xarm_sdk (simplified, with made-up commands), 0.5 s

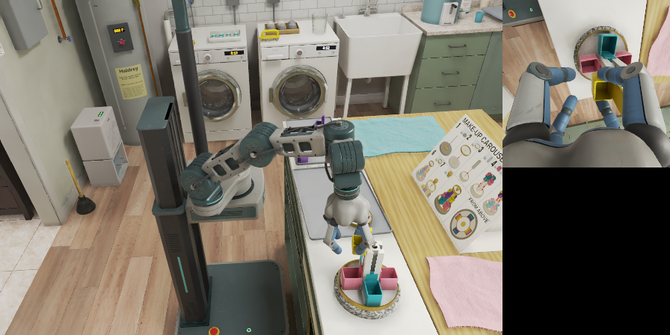R 375 -425 200, 10 -4 -99, 57 -82 9, 55, tips 0 -36 157, 38 0 158, 0 38 158, -36 0 158. Base. Camera 147 -1126 961, -1 81 -59, 100 -3 -5
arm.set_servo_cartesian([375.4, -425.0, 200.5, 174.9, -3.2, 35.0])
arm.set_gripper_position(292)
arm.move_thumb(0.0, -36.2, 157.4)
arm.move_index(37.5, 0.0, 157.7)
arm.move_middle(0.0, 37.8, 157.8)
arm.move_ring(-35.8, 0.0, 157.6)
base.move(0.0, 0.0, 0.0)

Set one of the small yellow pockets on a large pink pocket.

arm.set_servo_cartesian([391.3, -392.8, 172.9, 174.9, -3.3, 4.4])
arm.set_gripper_position(213)
arm.move_thumb(0.0, -36.8, 157.8)
arm.move_index(14.5, 0.0, 149.6)
arm.move_middle(0.0, 13.8, 148.8)
arm.move_ring(-36.6, 0.0, 157.9)
